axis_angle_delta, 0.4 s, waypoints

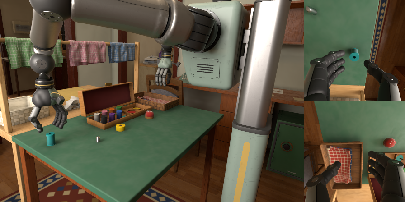R 401 -268 171, -1 1 -100, 1 100 1, 69, tips 0 -44 145, 23 43 146, 0 43 147, -23 43 146. L 538 397 78, 1 -1 -100, 9 100 -1, 47, tips 0 33 145, 23 -32 146, 0 -32 147, -23 -32 146. Base. Camera -148 809 389, 49 -83 -27, -85 -52 4

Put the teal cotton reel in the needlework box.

right position: 0.0 0.0 0.0; rotation: 0.98 0.18 0.01 0.1; gripper: 7.0; thumb: 0.0 0.0 0.0; index: 0.0 0.0 0.0; middle: 0.0 0.0 0.0; ring: 0.0 0.0 0.0
left position: 0.0 0.1 -2.9; gripper: 4.1; thumb: 0.0 -0.5 0.0; index: 0.0 0.3 0.0; middle: 0.0 0.3 -0.1; ring: 0.0 0.3 0.0
base: 0.0 0.0 0.0
